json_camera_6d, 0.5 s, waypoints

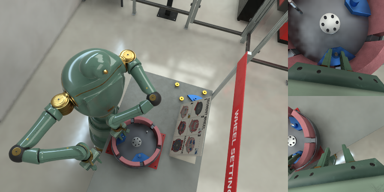R -283 418 1200, 25 61 75, -58 72 -39, 39. L -148 285 1394, 21 62 75, -64 67 -38, 26. Base. Camera 2307, 6 -44 -90
{"right": {"position": [-0.283, 0.418, 1.200], "rotation": [0.777, 0.341, -0.529, -0.579, 0.715, -0.391], "gripper": 0.039}, "left": {"position": [-0.148, 0.285, 1.394], "rotation": [0.742, 0.397, -0.540, -0.635, 0.674, -0.377], "gripper": 0.026}, "base": [0.000, 0.000, 0.000]}

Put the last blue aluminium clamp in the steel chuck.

{"right": {"position": [-0.283, 0.418, 1.200], "rotation": [0.777, 0.341, -0.529, -0.579, 0.715, -0.391], "gripper": 0.039}, "left": {"position": [-0.147, 0.280, 1.382], "rotation": [0.742, 0.397, -0.540, -0.635, 0.674, -0.378], "gripper": 0.039}, "base": [0.000, 0.000, -0.001]}
